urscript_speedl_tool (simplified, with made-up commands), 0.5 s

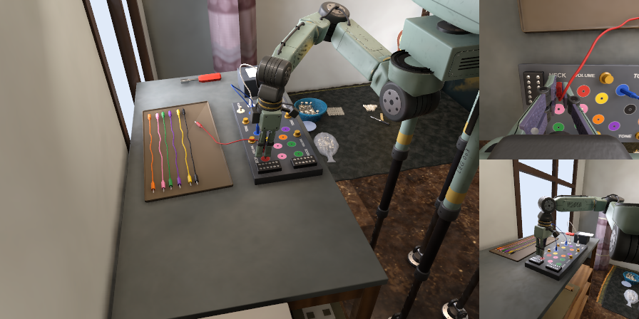R 34 666 865, -14 99 -2, -17 -1 99, 10. Base. Camera 728, -3 63 78, 100 5 0

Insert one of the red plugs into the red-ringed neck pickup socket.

speedl(in_tool([-0.003, -0.001, 0.031, 0.00, 0.00, 0.00]), a=5)
rq_move(252)
set_base([0.000, 0.000, 0.000])
